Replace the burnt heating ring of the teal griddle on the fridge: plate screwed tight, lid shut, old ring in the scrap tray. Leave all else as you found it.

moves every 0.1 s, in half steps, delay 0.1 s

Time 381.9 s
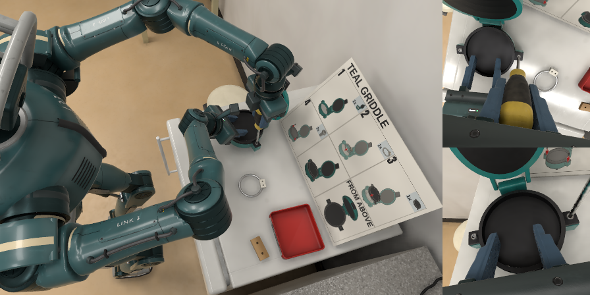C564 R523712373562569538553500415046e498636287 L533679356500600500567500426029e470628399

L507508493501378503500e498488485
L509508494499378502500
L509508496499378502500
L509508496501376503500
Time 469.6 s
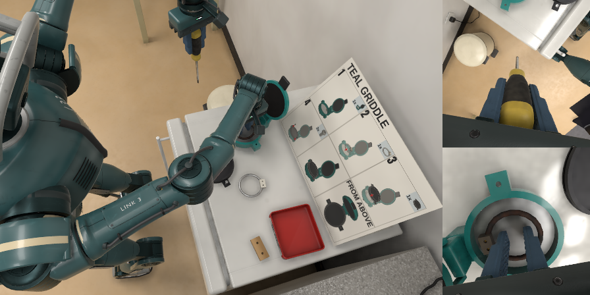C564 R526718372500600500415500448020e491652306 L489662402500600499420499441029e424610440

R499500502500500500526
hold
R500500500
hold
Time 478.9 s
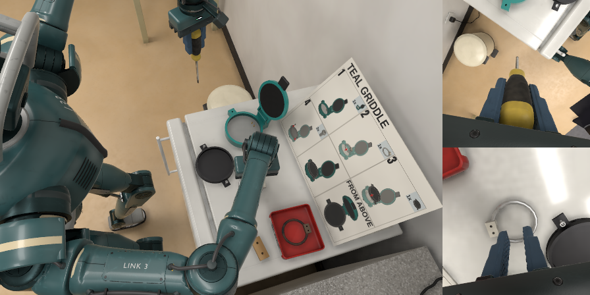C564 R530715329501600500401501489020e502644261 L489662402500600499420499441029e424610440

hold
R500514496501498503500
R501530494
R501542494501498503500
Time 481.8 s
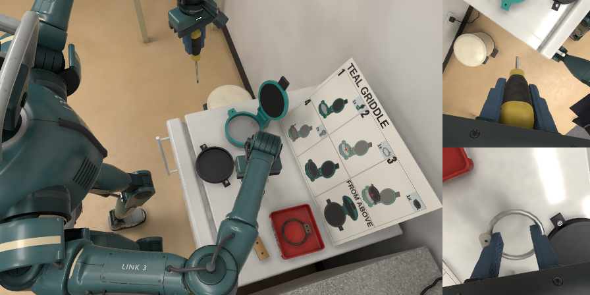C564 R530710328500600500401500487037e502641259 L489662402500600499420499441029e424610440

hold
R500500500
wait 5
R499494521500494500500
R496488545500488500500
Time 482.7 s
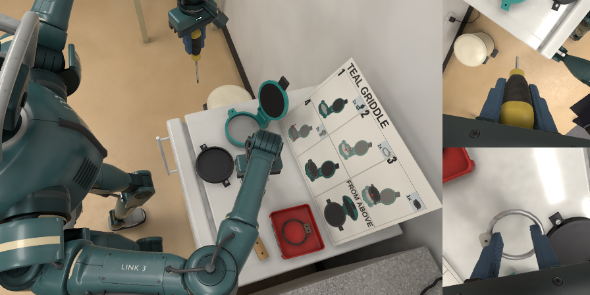C564 R530710328500600500401500486038e502641261 L489662402500600499420499441029e424610440

R493488576500482500500
R492492596500476500500
R490496611500472500500
R490498616502470501500
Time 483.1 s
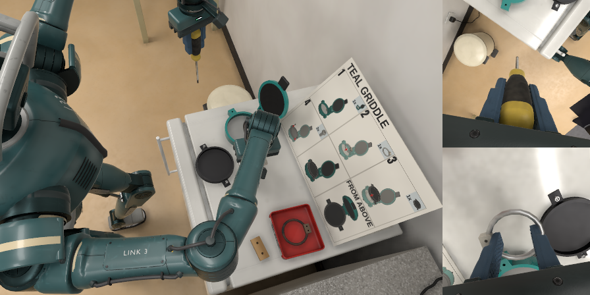C564 R529707345499600500404499472038e501643279 L489662402500600500420499441029e424610440

R489502613502470501500
R491506602501472498500
R493514580501480498500
R497522554501486498500
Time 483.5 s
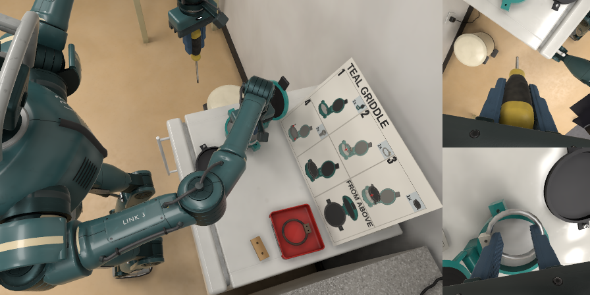C564 R527708367499600500412499453038e494647302 L489662402500600500420499441029e424610440

R500526526
R501526510
R502516501
hold
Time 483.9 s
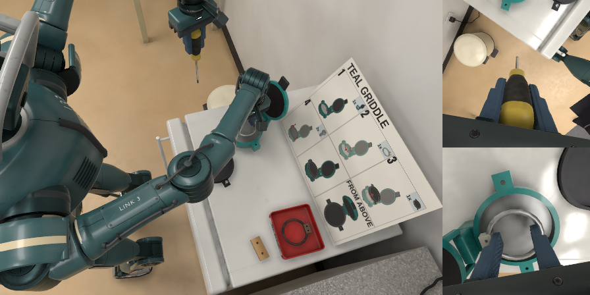C564 R526713373499600500414499449038e491650307 L489662402500600499420499441029e424610440

R500500500500500500500
hold
hold
hold
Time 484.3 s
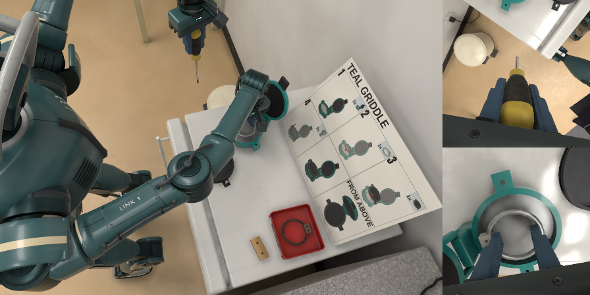C564 R526714373499600500414499449038e491650307 L489662402500600499420499441029e424610440

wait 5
R498504499498498499500
R497508498
R497510498
R501508498
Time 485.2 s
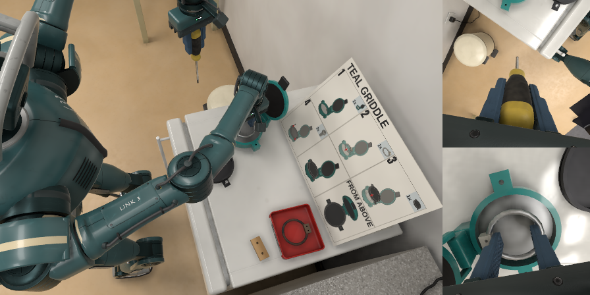C564 R526715372499600499414499448038e491651307 L489662402500600499420499441029e424610440

R500508500
R499508502
R499510502
R500500500
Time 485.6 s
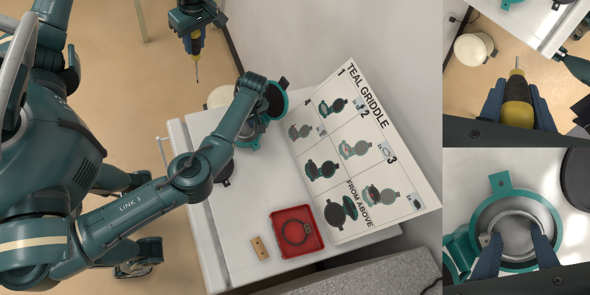C564 R526716372500600500414500449038e491651307 L489661402500600500420499441029e424610440

hold
hold
hold
hold
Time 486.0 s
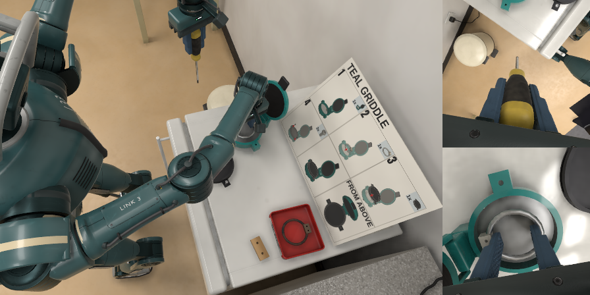C564 R526716372499600500414499448038e491651307 L489662402500600499420499441029e424610440

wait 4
R500502500
R500504500
R498506499
R498508499
R500506500
hold
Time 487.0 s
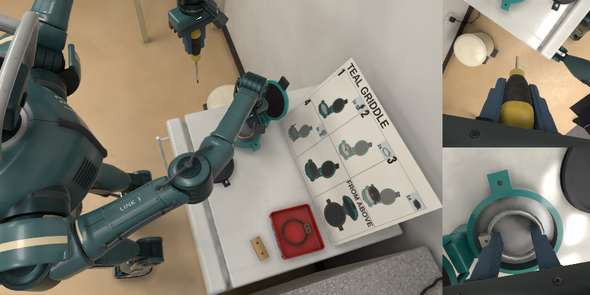C564 R526717372500600500414499448038e491652307 L489662402500600499420499441029e424610440

R500502500
R500506500
R500506500
R500506500
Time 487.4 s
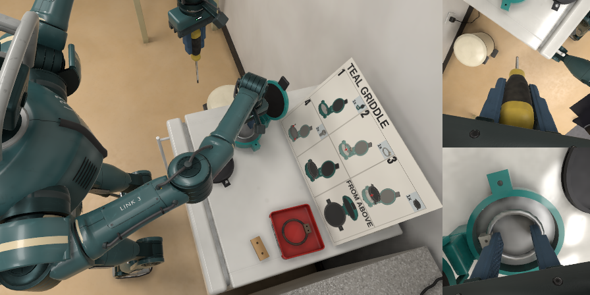C564 R526717372499600500414499448038e491652307 L489662402500600499420499441029e424610440

R500506500
R500508500
hold
hold
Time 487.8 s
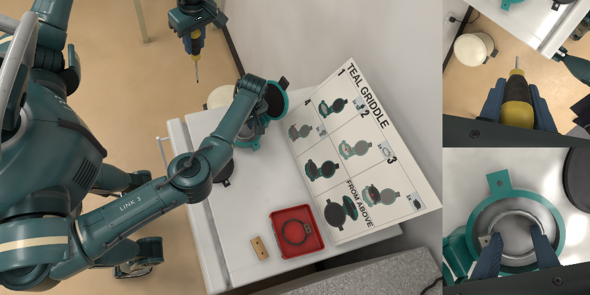C564 R526718372500600500414500449038e491652307 L489661402500600500420499441029e424610440

R500506500
R501506498
R498506499
hold
R499504502
hold
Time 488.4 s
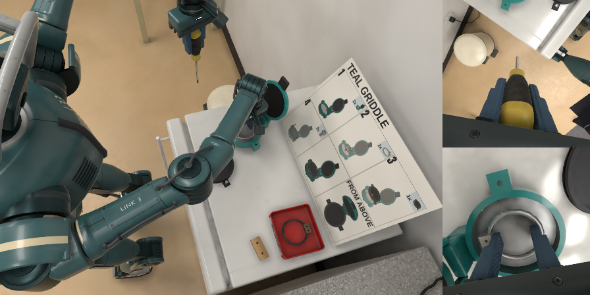C564 R526718372500600500414500448038e491652307 L489662402500600499420499441029e424610440

R499506502
R502506501
hold
hold
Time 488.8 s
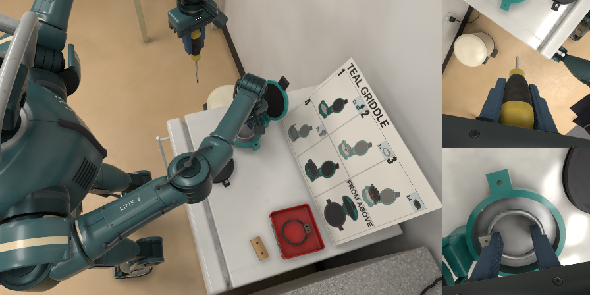C564 R526718372500600500414500449038e490653307 L489661402500600500420499441029e424610440

R503506499
R504506498
R502506497
hold
R500506496
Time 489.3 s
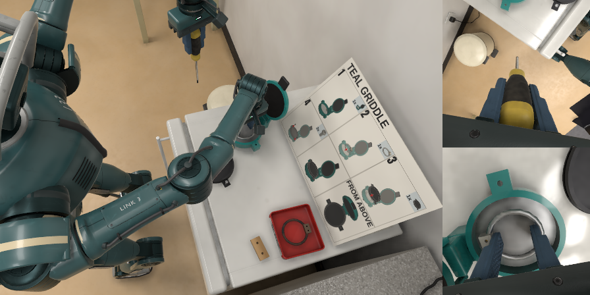C564 R526718372500600500414500448038e491652307 L489662402500600499420499441029e424610440

hold
R498504496
R497506498
R497506498
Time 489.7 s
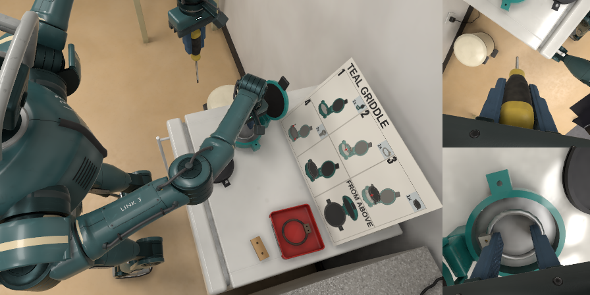C564 R526718372500600500414500448038e491652306 L489662402500600499420499441029e424610440

hold
R497506501
R496506502
R497506505
hold
